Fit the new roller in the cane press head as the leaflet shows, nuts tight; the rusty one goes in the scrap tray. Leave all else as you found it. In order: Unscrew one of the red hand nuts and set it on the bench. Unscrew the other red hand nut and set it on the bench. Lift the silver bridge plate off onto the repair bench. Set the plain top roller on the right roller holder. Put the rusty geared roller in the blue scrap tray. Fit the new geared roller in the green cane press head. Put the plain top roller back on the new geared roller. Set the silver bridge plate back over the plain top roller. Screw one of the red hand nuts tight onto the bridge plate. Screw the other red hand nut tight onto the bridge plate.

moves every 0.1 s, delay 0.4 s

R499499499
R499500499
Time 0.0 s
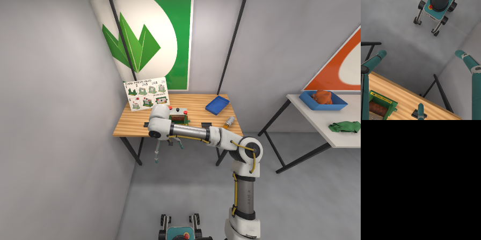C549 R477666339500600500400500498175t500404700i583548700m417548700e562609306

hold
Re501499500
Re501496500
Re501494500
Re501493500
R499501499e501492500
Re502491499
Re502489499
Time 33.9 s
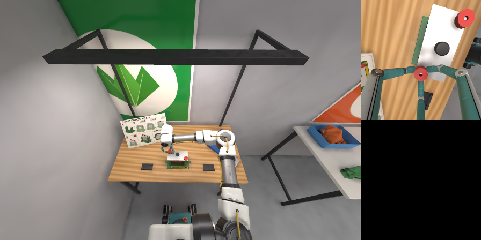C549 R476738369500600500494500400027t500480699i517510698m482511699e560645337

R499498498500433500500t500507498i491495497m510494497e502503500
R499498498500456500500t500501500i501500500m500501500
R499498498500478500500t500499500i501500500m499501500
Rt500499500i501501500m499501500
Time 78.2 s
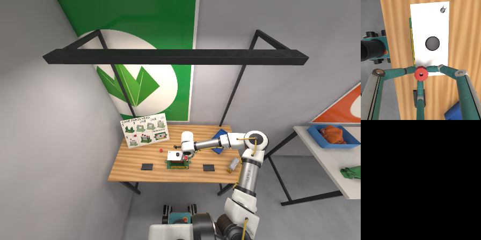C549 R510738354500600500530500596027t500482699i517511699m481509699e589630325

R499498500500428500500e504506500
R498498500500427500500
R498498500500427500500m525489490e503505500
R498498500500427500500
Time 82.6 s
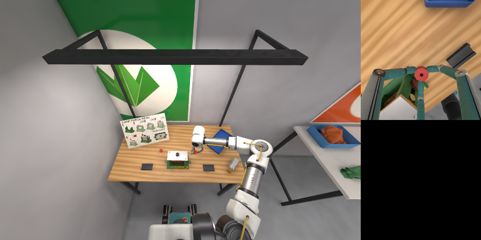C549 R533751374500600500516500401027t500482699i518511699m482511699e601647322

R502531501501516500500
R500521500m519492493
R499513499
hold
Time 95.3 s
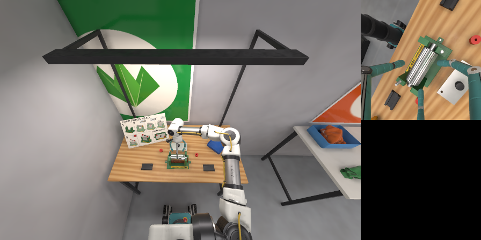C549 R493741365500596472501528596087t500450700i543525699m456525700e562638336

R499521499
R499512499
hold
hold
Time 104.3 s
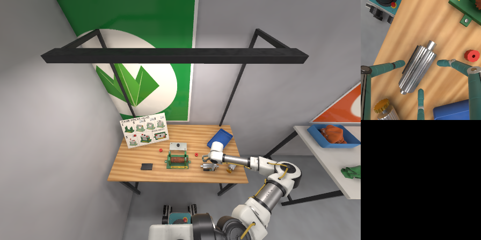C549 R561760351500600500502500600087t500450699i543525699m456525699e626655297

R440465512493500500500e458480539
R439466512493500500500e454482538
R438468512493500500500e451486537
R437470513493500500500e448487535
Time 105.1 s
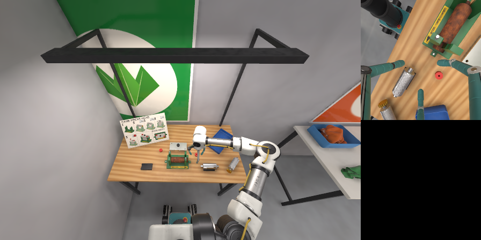C549 R526736358501599485502515599088t500450699i544525699m456525699e600641321

R439491513494500501500e442505522
R451502510495500500500
R467510506496500500500
R482510502
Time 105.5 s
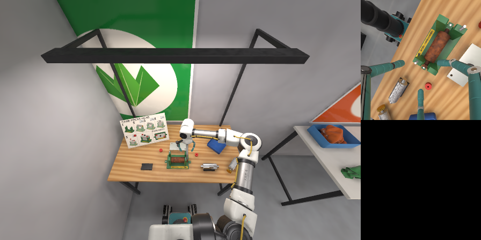C549 R506729362500597478502522597088t500450699i544525699m456525699e581639331

hold
hold
hold
R500507500
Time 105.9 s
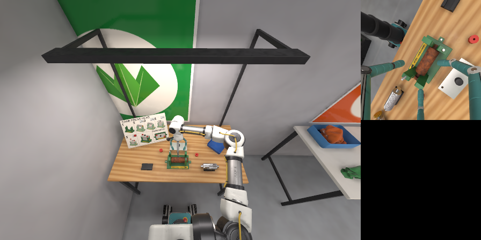C549 R494731365500596472502528596088t500450699i544525699m456525699e569642335

R500516500501501501500
R500527500
R500532499
R500535499e497518503
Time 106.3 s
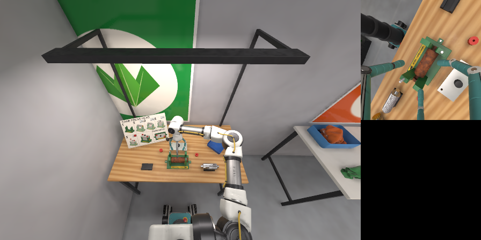C549 R493732365500596472501528596088t500450699i544525699m456525699e568643335

R499537499
R499537499
R500537499
R500537499
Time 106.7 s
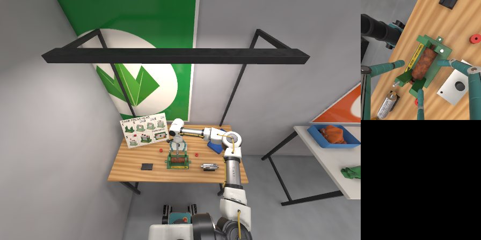C549 R493741365499596473502527596088t500450699i544525699m456525699e568648336

R500537499
R500536499e493519502
R500535499e494518501
R500529499
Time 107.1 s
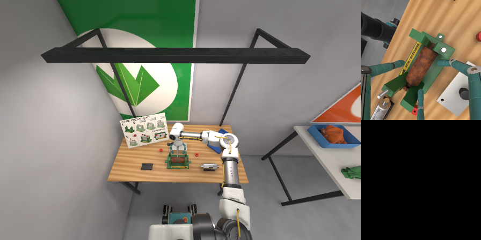C549 R493754365499596473502527596088t500450699i544525699m456525699e567654337

R499523498
R500513499
hold
R499501499
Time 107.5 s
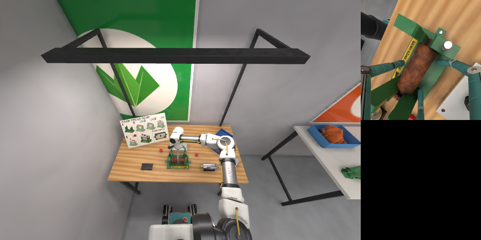C549 R493766365499596472502528596088t500450699i544525699m456525699e565661337

Rt500501500i499500500m501500500
Rt500505500i493497500m507497500
Rt500502500i498499500m502499500
R500498498t500503500i497498500m503498500
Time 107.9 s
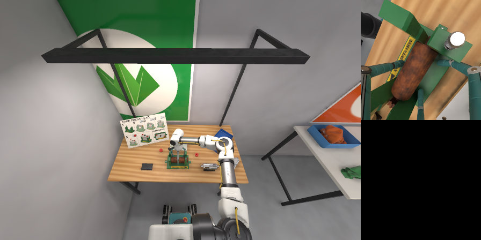C549 R494769365499596473502527596087t500450699i544525699m456525699e564663337

R501498498t500507499i493495499m507496499
R501498498t500513499i486492498m514492498
R501499498
R501498498t500512498i490495498m510494498
Rt500501500i502501501m498501501
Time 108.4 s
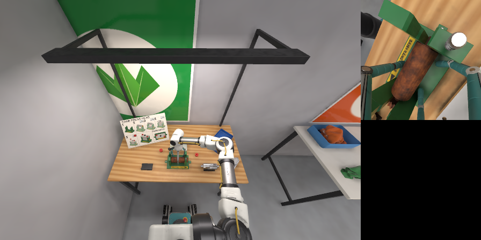C549 R494769365499596473502527596075t500455699i538522699m462522699e565663337

R501498499t500503501i507504502m493504502
R500498499t500501501i502501502m498501502
R500498497t500506499i493496499m508496499
Rt500510498i486492497m514492497
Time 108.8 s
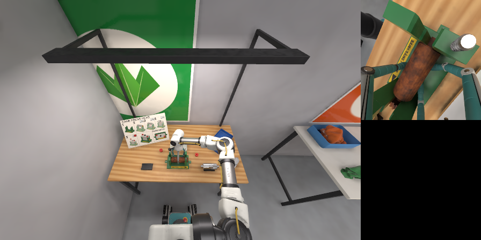C549 R494769364499596473502527596053t500460699i525515697m475515697e566663338

R499499497t500513497i485491496m515491496
R499498498t500513498i488492497m512492497
hold
Rt500515498i491491498m509491498
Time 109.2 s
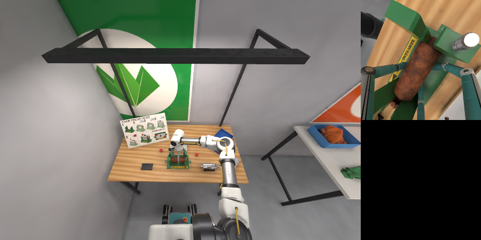C549 R494769364499596473502527596048t500461699i523514698m478514698e566662337

Rt500511499i496494499m504494499
R499497499t500514497i492492497m507491497
Rt500515497i492491496m508491496
hold
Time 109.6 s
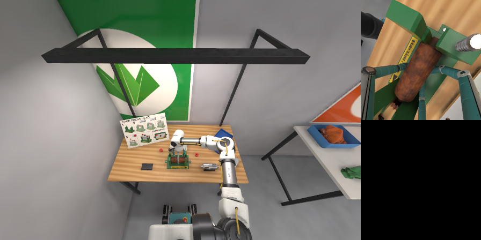C549 R494769363499596473502527596039t500464699i516513697m485513697e566662337

R499497499
hold
hold
hold
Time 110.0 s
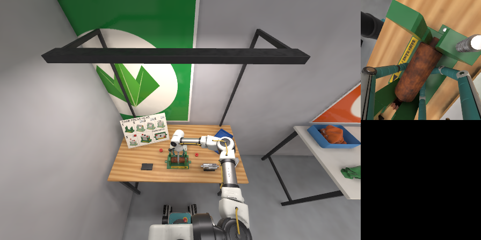C549 R494769363499596473502527596037t500464699i514513697m486513697e566662337

hold
R499495499
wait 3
R499488499
R499480499
R499467499
R499458499
R500448500e505471499
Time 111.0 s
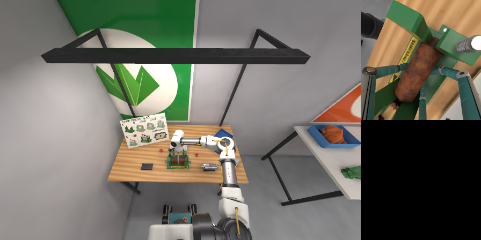C549 R494769363499596473502527596037t500465699i514514697m486514697e566662337

R500446499
R499445500
R499447498
R500446498500498500500
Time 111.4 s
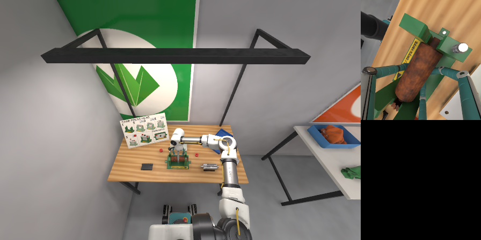C549 R494759363499596473502527596037t500465699i514514697m486514697e569656336

R502443500501496501500
R506438501502493501500e509472493
R511433503503491502500e512469491
R519432507503490502500e517470488
